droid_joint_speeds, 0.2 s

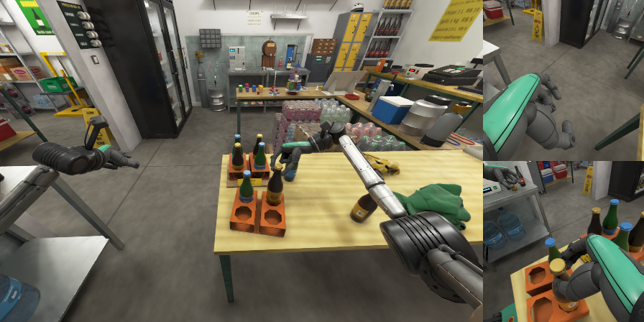R joints 50 27 -22 63 90 -91 -15, 535 -152 216, -49 51 -71, 72 69 0, 23, tips 14 28 124, 22 65 126, 5 67 125, -10 43 56, -22 42 51. L joints 16 54 -5 111 34 -65 85, 562 351 249, 48 -43 -76, -66 -75 0, 25, tips 17 -19 106, 17 -75 107, 6 -44 74, -10 -40 66, -21 -39 59. Torso joints 342. Base. Camera 106 -3 592, 79 -3 -61, -4 -100 0

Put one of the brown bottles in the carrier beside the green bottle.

[-0.12, -0.03, -0.01, -0.08, -0.03, 0.09, -0.17, 0.91, 0.000, 0.000, 0.000, 0.000, 0.000, 0.000, 0.000, 0.000, 0.000, 0.000, 0.000, 0.000, 0.000, 0.000, 0.000, 0.01, 0.00, 0.00, 0.00, 0.00, 0.00, 0.00, 0.73, 0.000, 0.000, 0.000, 0.000, 0.000, 0.000, 0.000, 0.000, 0.000, 0.000, 0.000, 0.000, 0.000, 0.000, 0.000, 0.000, 0.000, 0.000, 0.00]
